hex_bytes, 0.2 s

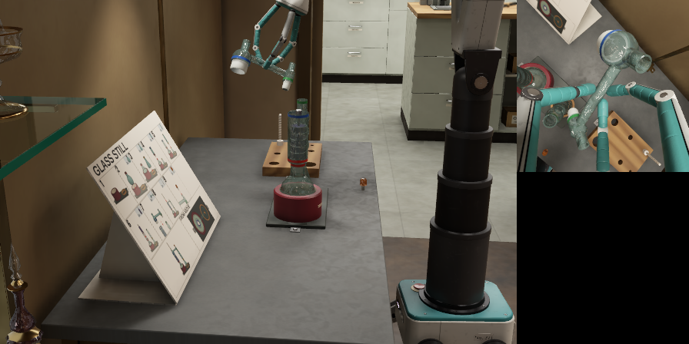R 15 301 1703, -42 90 -7, -17 0 99, 15, tips 0 -18 199, 10 6 198, -10 6 198. Base. Camera 648, 0 33 95, 100 1 0

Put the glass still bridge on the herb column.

7C472E7A479C81D5D8FFF800800800800800800800800800800800800
